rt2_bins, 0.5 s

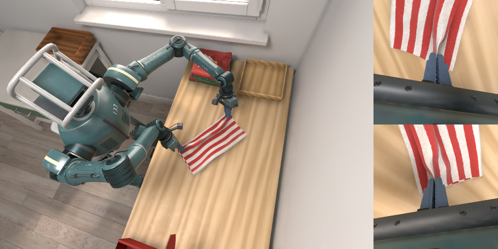R 358 87 39, 45 2 -89, 77 -51 38, 2. L 505 343 39, 22 -36 -91, -82 44 -37, 2. Base. Camera 661 -157 1045, -30 33 -89, 90 42 -14

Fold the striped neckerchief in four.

0 123 131 121 128 128 128 253 123 131 121 128 128 128 255 128 128 128
